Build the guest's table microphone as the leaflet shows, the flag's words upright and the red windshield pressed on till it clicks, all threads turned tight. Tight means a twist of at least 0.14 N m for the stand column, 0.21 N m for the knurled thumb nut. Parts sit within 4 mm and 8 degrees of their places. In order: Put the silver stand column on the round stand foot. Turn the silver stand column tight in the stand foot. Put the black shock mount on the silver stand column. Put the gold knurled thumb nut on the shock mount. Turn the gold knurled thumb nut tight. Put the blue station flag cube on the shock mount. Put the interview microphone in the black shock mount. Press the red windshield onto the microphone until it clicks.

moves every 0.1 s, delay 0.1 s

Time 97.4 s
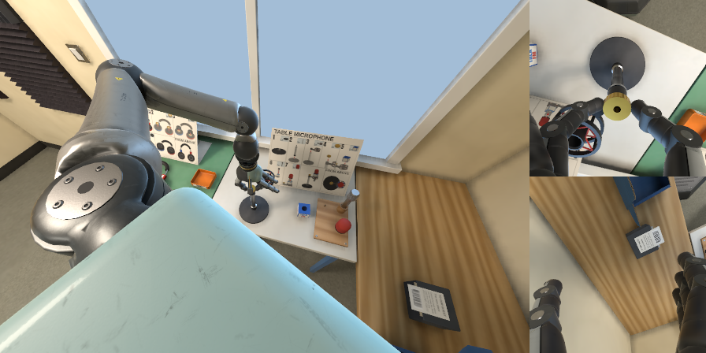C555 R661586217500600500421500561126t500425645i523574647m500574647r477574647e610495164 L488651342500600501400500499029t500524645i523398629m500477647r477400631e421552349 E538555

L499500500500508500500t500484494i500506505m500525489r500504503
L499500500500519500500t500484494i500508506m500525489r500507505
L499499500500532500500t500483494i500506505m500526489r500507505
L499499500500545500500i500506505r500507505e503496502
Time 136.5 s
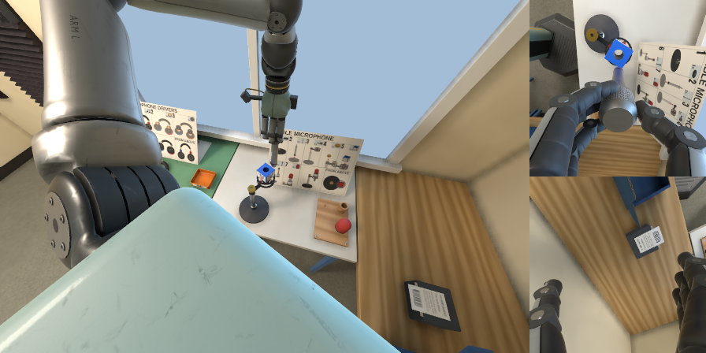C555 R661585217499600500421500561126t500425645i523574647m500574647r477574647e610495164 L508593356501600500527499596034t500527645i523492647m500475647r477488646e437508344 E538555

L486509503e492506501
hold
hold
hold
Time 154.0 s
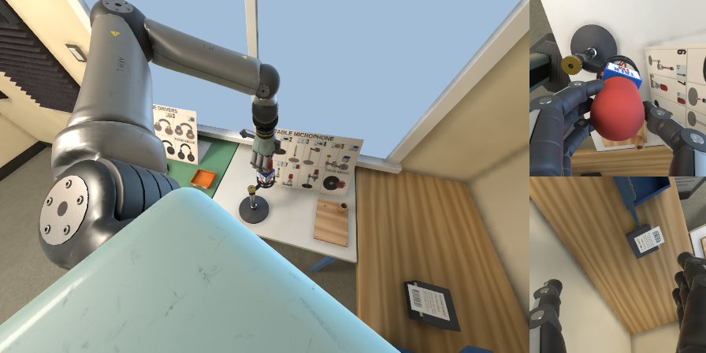C555 R661586217500600500421500561126t500425645i523574647m500574647r477574647e610495163 L503631357501600500549500587050t500534644i523477646m500467646r477478646e435529351 E538555

hold
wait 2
L499500499
L499501499
L499501499
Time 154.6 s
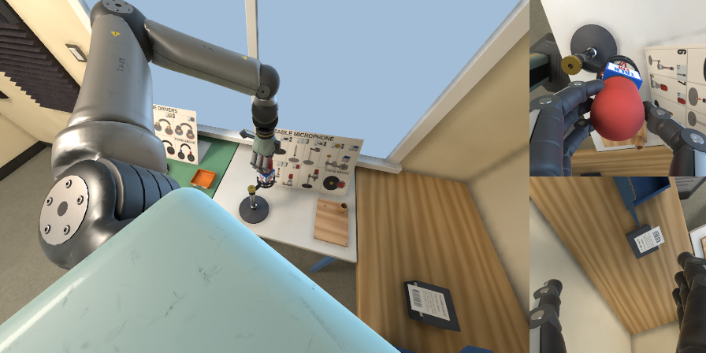C555 R661586217500600500421500561126t500425645i523574647m500574647r477574647e610495163 L503631357501600500549500587050t500534644i523477646m500467646r477478646e434529351 E538555

L499502499
L499502499
L499502500
L498503500
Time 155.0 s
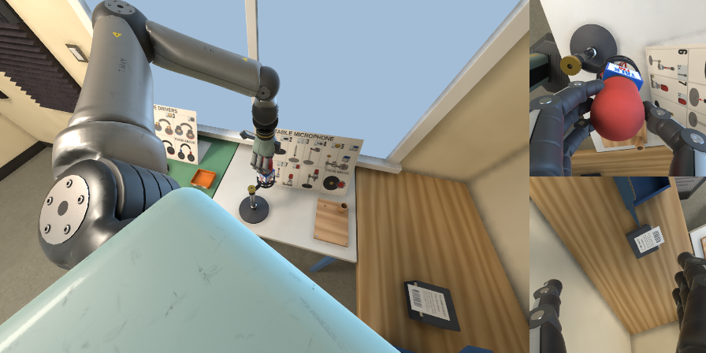C555 R661586217500600500421500561126t500425645i523574647m500574647r477574647e610495164 L503632357501600500549500587050t500534644i523477646m500467646r477478646e435530352 E538555

L498504499
L498505499
L498506500e500506501
L498507500e499510502
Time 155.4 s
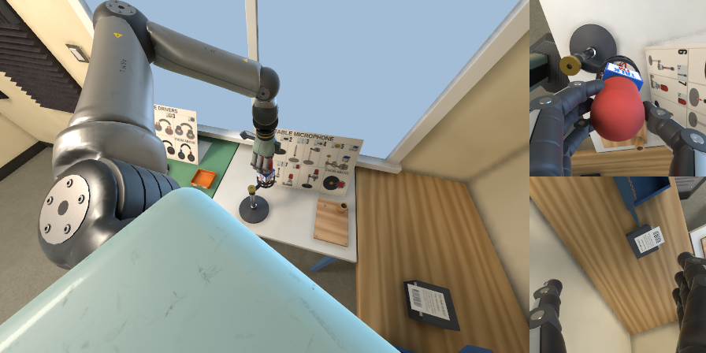C555 R661586217500600500421500561126t500425645i523574647m500574647r477574647e610495164 L503632358501600500549499587050t500534644i523477646m500467646r477478646e435530352 E538555

L498507499e499509502
L498508499e501507502
L498500500e501500500
hold
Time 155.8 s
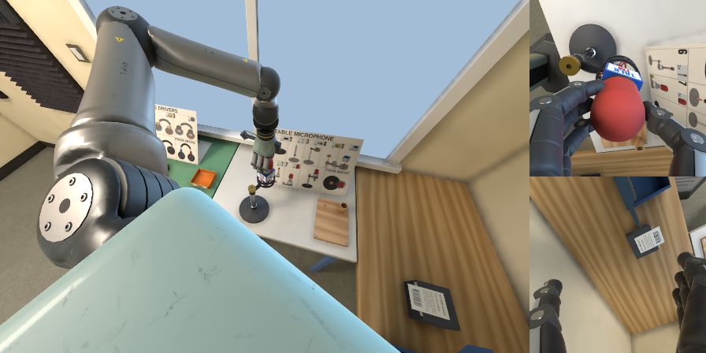C555 R661586217500600500421500561126t500425645i523574647m500574647r477574647e610495164 L503632358501600500549499587050t500534644i523477646m500467646r477478646e435532353 E538555

hold
hold
hold
hold
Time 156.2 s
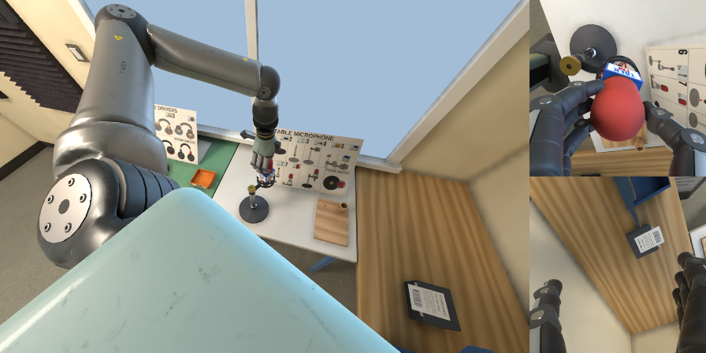C555 R661585217500600500421500561126t500425645i523574647m500574647r477574647e610495164 L503632358501600500549500587050t500534644i523477646m500467646r477478646e435531352 E538555

Lt500480495i500511497m500511498r500511497
Lt500496500i500502500m500502500r500502500
Lt500501500i500499500m500499500r500499500
L498501499
Lt500500499i500499500m500499500r500499500
Lt500501500r500499500
Lt500503500i500496500m500496500r500496500
Lt500508500i500488500m500492500r500488500
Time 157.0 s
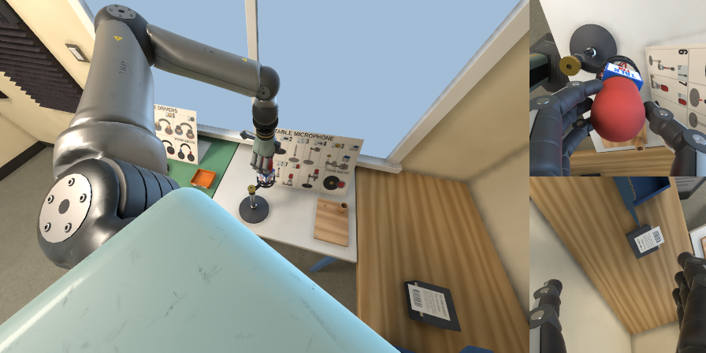C555 R661585217500600500421500561126t500425645i523574647m500574647r477574647e610495164 L503632357501600500549500587055t500537644i523474646m500464646r477475647e434532352 E538555

Lt500512500i500482500m500490500r500480499
Lt500508501i500487500m500494501r500485500
Lt500503501r500492500
Lt500499500m500501500
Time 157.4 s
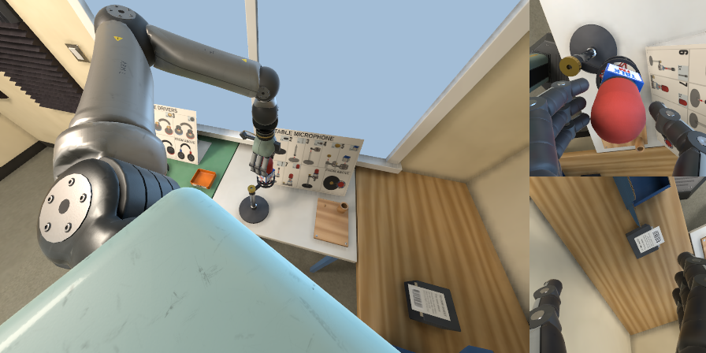C555 R661585217500600500421500561126t500425645i523574647m500574647r477574647e610495164 L503632357501600500549500587073t500546645i523459647m500455647r477458646e434532352 E538555

L499496499t500502500i500496500m500498500r500496500
L499489500t500506500i500492500m500494500r500493500
L499480499t500509500i500490500m500490500r500490500
L500469498t500511500i500489500m500489500r500489500
